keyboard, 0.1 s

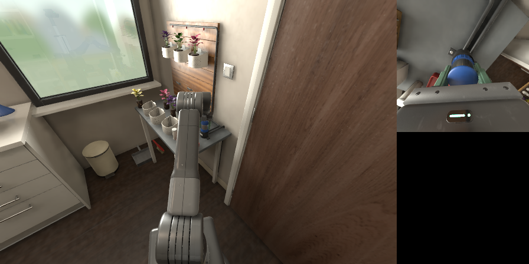R 47 629 859, 0 100 0, 95 0 -30, 56. Camera 715, 0 62 78, 100 0 0

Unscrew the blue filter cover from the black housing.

> z15
